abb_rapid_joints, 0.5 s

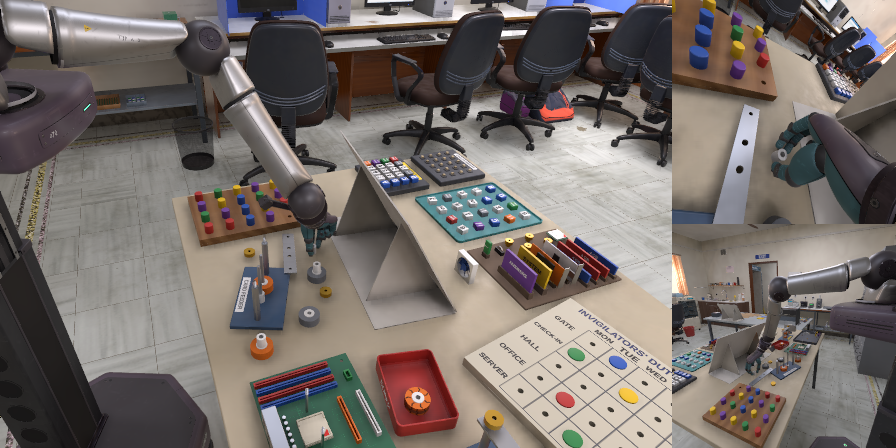R joints -32 100 -35 61 -67 -56 47, 563 213 20, 0 0 -100, 21 98 0, 20, tips 15 29 125, 24 64 125, 6 63 126, -10 40 66, -21 39 59. Torso joints 947. Camera 604 -729 749, 1 82 -57, 100 1 4
MoveAbsJ [-32.1,99.8,-35.5,61.1,-67.2,-56.0,46.9], vmax, fine, tool0;
g_MoveTo 19.9;
Set_thumb [15.4,28.6,124.7];
Set_index [23.6,63.6,125.5];
Set_middle [5.8,63.5,125.6];
Set_ring [-10.0,39.9,65.7];
Set_little [-21.2,39.0,59.3];
Set_torso [947.4];

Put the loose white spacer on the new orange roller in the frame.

g_MoveTo 0.0;
Set_thumb [15.0,35.6,124.8];
Set_index [23.8,58.0,125.3];
Set_middle [5.8,54.4,125.6];
Set_ring [-10.0,40.0,65.7];
Set_little [-20.9,38.9,59.3];
